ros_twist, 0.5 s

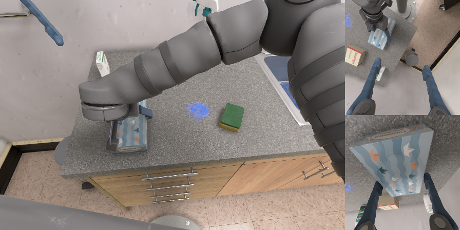R 418 210 42, 48 13 -87, -26 97 0, 124. L 384 382 300, 0 0 -100, -56 83 0, 124. Camera 93 12 509, 60 9 -80, 16 -99 0

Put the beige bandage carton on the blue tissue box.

right_twist: {linear: {x: 0.026, y: -0.006, z: 0.086}, angular: {x: -0.01, y: 0.00, z: 0.00}}
right_gripper: {position: 0.124}
left_twist: {linear: {x: 0.090, y: 0.002, z: -0.039}, angular: {x: 0.03, y: -0.04, z: -0.08}}
left_gripper: {position: 0.084}
